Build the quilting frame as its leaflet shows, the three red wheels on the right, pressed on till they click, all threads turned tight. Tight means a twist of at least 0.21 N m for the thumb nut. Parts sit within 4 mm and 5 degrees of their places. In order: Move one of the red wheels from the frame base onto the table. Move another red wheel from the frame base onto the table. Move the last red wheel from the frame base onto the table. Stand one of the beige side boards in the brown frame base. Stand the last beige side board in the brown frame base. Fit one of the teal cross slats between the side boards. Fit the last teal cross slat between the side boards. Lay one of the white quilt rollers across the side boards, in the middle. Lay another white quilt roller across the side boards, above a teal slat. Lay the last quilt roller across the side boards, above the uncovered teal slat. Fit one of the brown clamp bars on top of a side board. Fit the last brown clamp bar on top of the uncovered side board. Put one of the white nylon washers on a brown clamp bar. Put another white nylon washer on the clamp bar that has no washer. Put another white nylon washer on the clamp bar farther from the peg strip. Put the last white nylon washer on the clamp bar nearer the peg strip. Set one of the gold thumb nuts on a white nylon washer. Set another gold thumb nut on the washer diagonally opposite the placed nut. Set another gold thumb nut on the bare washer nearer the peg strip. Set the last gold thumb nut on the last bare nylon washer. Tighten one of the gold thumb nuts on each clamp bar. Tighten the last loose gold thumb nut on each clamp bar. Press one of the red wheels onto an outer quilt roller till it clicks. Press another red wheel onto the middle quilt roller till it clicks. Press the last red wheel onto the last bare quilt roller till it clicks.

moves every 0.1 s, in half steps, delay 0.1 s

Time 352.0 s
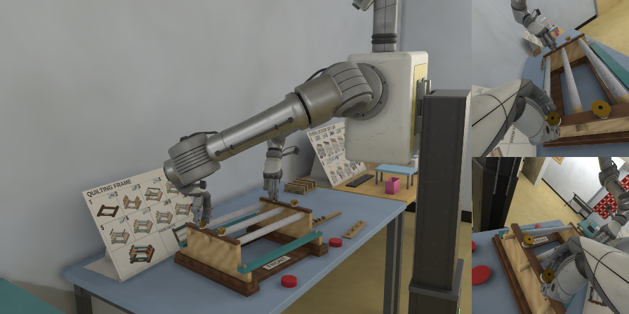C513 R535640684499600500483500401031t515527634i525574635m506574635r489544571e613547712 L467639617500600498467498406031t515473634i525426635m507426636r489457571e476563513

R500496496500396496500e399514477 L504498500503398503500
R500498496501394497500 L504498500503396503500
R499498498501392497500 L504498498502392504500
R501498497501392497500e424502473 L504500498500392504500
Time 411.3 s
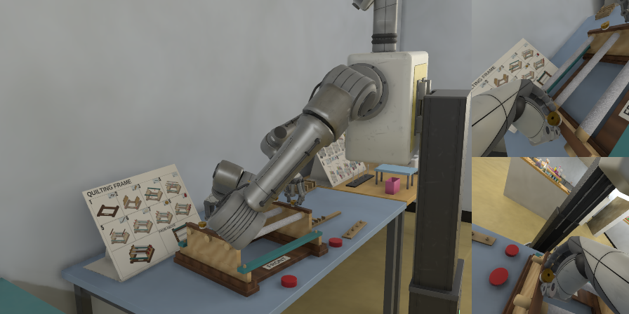C513 R551639667499600500567500426031t515527634i526574635m507574635r489544571e605547711 L484639600502600500554499416031t515473634i526426635m507426636r489456571e499591489

R501500497502392499500 L502500499500392504500
R499498498502394499500 L502498499497396503500e577564602
R501498497504412498500 L504498500497412503500
R501498497504434498500 L504498500497434503500
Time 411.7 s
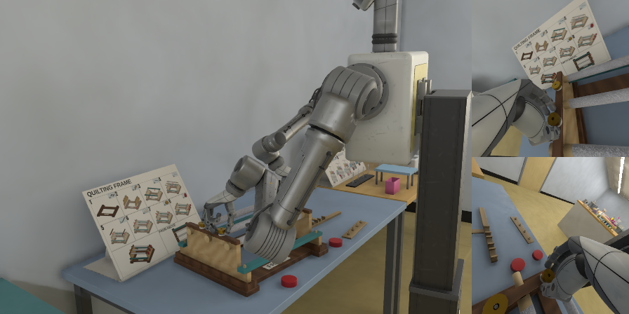C513 R551639667499600499600501493031t515527634i526574635m507574635r489544571e591549707 L484639600501600501597499475031t515473634i526426635m507426636r489456571e518609505

R501498497502462499500 L504498498496462502500
R501498497
hold
L502498499
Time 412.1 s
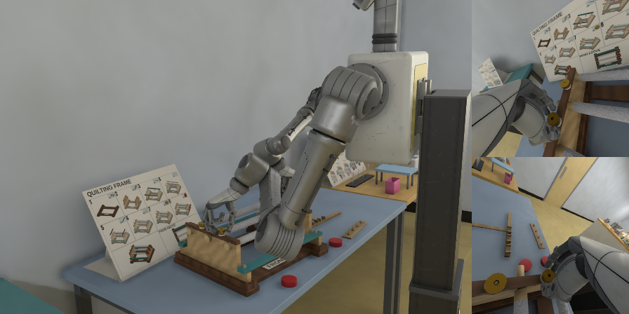C513 R551640667500600500599500515031t515527634i526574635m507574635r489544571e587549705 L484639600501600500600499499031t515473634i526426635m507426636r489456571e524612515

Rt500502500i500498500m500498500 Lt500499500i500501500m500502500
Rt501505500i500495500m500495500 Lt501495500i500504500m500506500
Li500504500
Rt501504500i500495500m500495500 L501498497501502502500t501496500i500505500m500506499
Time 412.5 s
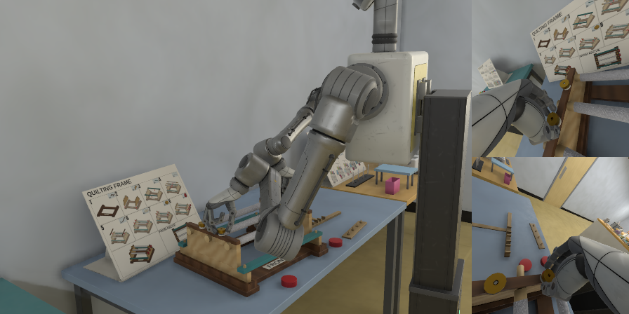C513 R551640667500600500599500515024t515530634i526571635m507571635r489544571e587549705 L484639600500600500600500498026t515471634i526428635m507429636r489456571e524612516

Rt500499500i500495500m500499500 Lt500501500i500505500m500503500
R501498497500502500500i499495500 Li500505500m500501500
R499498498500504500500t500504499i499499499m500498499 L501498497500502500500t500498499i500500499m500502499
R499498498500504500500t501509498i499497498m500496498r500500498 L501500497500504500500t501493499i499502499m500504498r500500499
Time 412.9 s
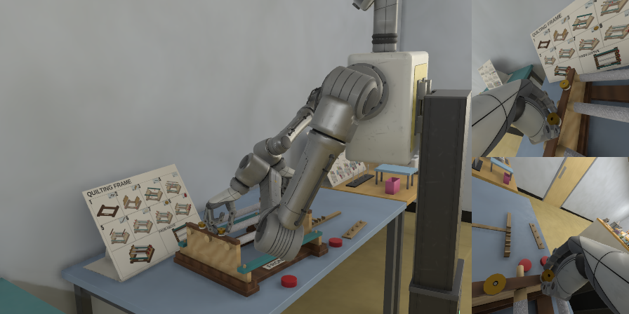C513 R551640667500600500599500514023t515530634i526567636m507570636r489544571e587549705 L484639600500600500600500497023t515471634i526432636m507431636r489456571e524612515

R501498497500508500500t501510498m500495498r500500497 L502498499500508500500t501491498i499503499m500505498r500500497
R501498497502526499500t500508498i499496499r500500497 L501498497500526500500t500492498e476488473
R501498497500548500500t500507498r500500497 L501498497500548500500t500493498i499504499r500500497
R501498497500576500500t500507498r500500497 L500498496500576500500t500492498r500500497e441462421
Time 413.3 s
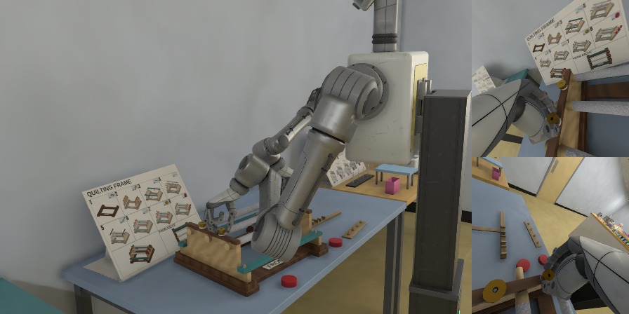C513 R551640667500600500600500501020t516532634i526568635m507569635r489544568e588549705 L484640600500600499599500484021t515469634i526432635m507432635r489456568e522611513

R501498497500596500500t500508498i499495499m500495498r500500497 L501498497502596499500t500491498i499504499m500505498r500500497
R501496497500604500500t500509498m500494498r500501497e555490518 L501498497502606499500t500489498r500500497
R502498499500606500500t500511497i499494498r500501497 L501498497504608498500t500489498i500505499r500499497
R502498499498606501500t500511497r500501497 L501498497503606497500t500489497r500499497
